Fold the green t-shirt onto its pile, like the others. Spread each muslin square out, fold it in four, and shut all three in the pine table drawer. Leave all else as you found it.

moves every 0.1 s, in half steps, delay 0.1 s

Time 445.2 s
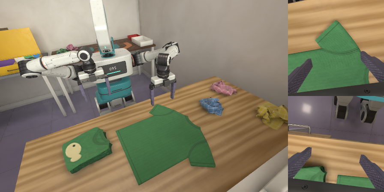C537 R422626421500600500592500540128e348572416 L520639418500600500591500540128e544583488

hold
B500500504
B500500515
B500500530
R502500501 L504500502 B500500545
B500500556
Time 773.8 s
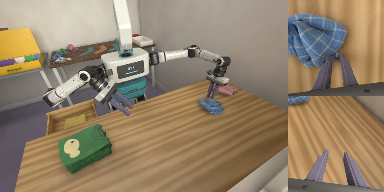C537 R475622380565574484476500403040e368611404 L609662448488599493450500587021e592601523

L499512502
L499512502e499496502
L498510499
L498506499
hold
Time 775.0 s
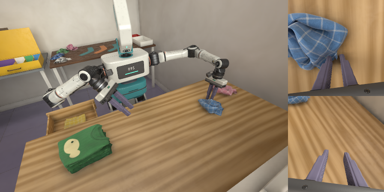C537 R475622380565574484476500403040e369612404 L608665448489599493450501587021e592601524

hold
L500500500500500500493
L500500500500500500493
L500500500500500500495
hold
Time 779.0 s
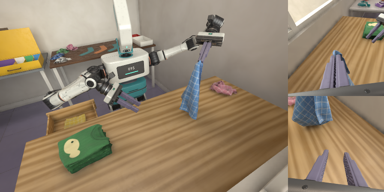C537 R485626391580558485482500402040e363618408 L564575413454552428416501554002e588585521

R506502505500498496500 L456458467489492508500
R504502506 L457462469491492504500
R504502506499500497500 L461466471492492503500
R504502504497500496500 L463470475492494503500
R504502504 L467472477493494505500e492482494
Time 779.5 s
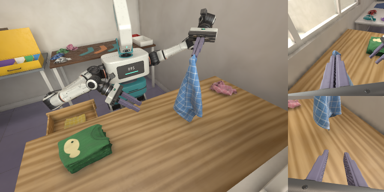C537 R486626392582555486483500401040e362620408 L552564404457543421412500548002e586581517

R503502504499498497500 L471476478494494504500
R503502504 L475480483495496502500
L486490488
hold
hold
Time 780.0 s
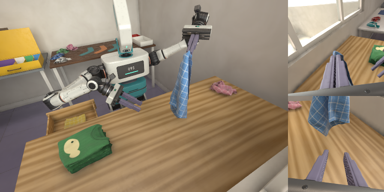C537 R487627393584553487484500401040e362620409 L545559398459538417410500545002e584577514

hold
hold
hold
hold
hold
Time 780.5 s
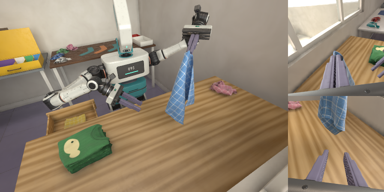C537 R487627393584553487484500401040e362620409 L545559398459538417411500545002e584577514

hold
hold
hold
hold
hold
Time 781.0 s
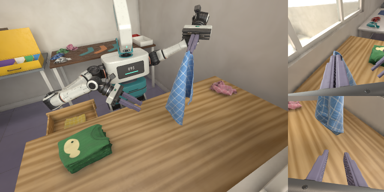C537 R487627393584553487484500401040e362620409 L545559398459538417411500545002e584577514

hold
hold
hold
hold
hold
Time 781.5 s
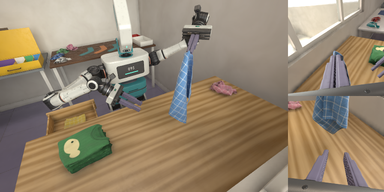C537 R487627393584553487484500401040e362620409 L545559398459538417411500545002e584577514

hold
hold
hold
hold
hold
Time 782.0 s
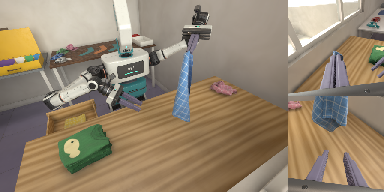C537 R487627393584553487484500401040e362620409 L545559398459538417411500545002e584577514

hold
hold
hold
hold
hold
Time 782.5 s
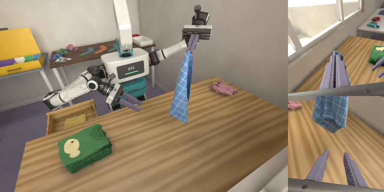C537 R487627393584553487484500401040e362620409 L545559398459538417411500545002e584577514

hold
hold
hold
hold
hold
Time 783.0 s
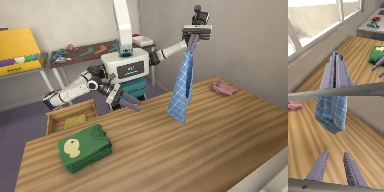C537 R487627393584553487484500401040e362620409 L545559398459538417411500545002e584577514

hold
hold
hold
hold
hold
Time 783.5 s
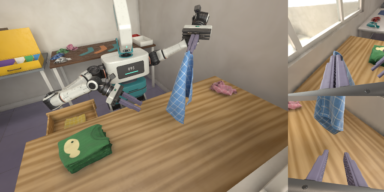C537 R487627393584553487484500401040e362620409 L545559398459538417411500545002e584577514

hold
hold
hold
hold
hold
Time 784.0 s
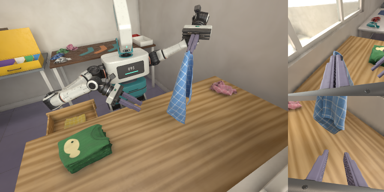C537 R487627393584553487484500401040e362620409 L545559398459538417411500545002e584577514

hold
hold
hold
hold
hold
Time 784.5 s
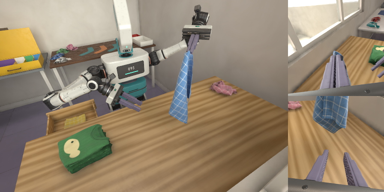C537 R487627393584553487484500401040e362620409 L545559398459538417411500545002e584577514

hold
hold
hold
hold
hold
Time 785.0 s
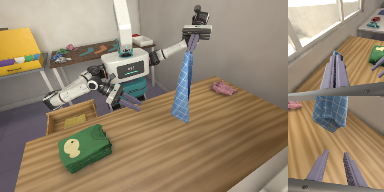C537 R487627393584553487484500401040e362620409 L545559398459538417411500545002e584577514

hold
L500500500500498500500
R502500501 L500500500500494500500
R505500503501502498500 L501498498499490502500
R507500504 L501498498500486500500
R507500504 L502500496500484500500
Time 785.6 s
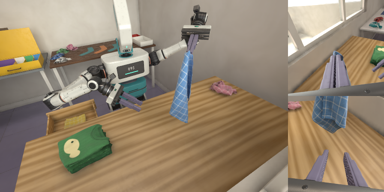C537 R488627393584553486484500401040e362620409 L545559398462537415409500541002e584577515

R508500502 L502500496498484499500
R510500503500502500500 L502500496498482499500
R512500504 L502498496500478500500
R511502505500502500500 L502498496500476500500
R512502504498502499500 L502498496498476499500
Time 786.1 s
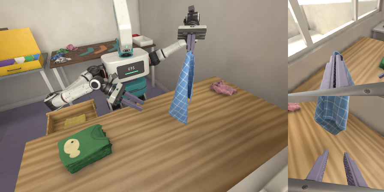C537 R490627394584553485483500402040e364621407 L546558397477537410403500525002e582573518

R512500504 L504500497500474500500
R512500504500502500500 L504500497500474500500e477466506
R513502505500504500500 L502500496500472500500
R515500505 L504500497500470500500
R514500503501502498500 L504500497500470500500
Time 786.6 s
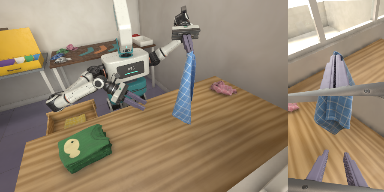C537 R494627395584552483480500402040e368621405 L546558396500536407400500501002e577565520

R514500503501502498500 L504498497498470499500
R515502505 L504498497498468499500
R515500505498502499500 L503498499500468500500
R515500505498504499500 L503498499500468500500
R515500505 L504498500500468500500e463472466
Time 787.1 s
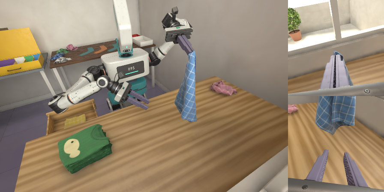C537 R498627397584551482479500402040e372622403 L547558396526536410404501472002e568556517

R515502505501502498500 L503500499498468499500
R514502503 L503500499498468499500
R515502505500502500500 L501498503498468499500
R515500505500504500500 L501498503500470500500
R513500505 L502500501500472500500
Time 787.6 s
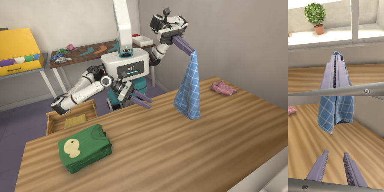C537 R502628398584551480476500403040e377623401 L548557396552535422417500445002e557548508

R513500505 L502500501500472500500
R512500504498502499500 L501500503498474499500
R512500504 L501500503499476497500
R512500504500502500500 L501498503501476498500
R510500503501502498500 L501498503500478500500
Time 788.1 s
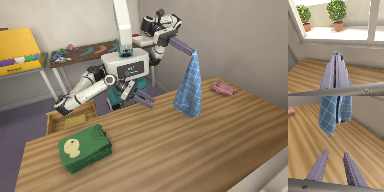C537 R505628399583550478474499403040e382623399 L548557396570534437433500426002e544544499

R510500503501502498500e506496496 L499500502500480500500
R509502505500502500500 L499500502498482499500
R508500502 L499500502498484499500
R507500504 L501500503500486500500
R505500503 L499500502500490500500
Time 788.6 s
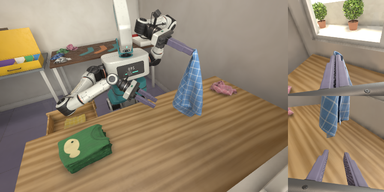C537 R508628400583550476473500404040e385623398 L548557397581534451448500414002e535544492

L500500500500494500500
L500498500
hold
hold
hold
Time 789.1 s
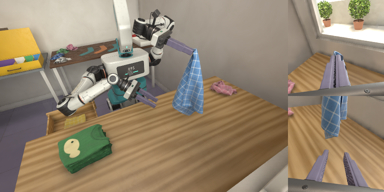C537 R509628400583550476473500404040e386623398 L548557397583534456453500412002e532544490

hold
hold
hold
hold
hold
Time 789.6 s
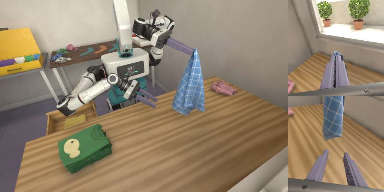C537 R509628400583550476473500404040e386623398 L548557397583534456453500412002e532544490

hold
hold
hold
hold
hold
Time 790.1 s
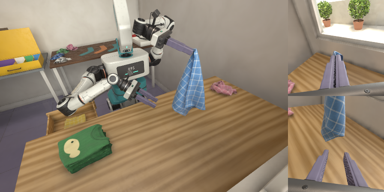C537 R509628400583550476473500404040e386623398 L548557397583534456453500412002e532544490

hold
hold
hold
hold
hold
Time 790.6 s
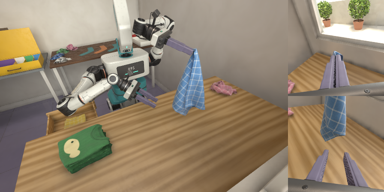C537 R509628400583550476473500404040e386623398 L548557397583534456453500412002e532544490

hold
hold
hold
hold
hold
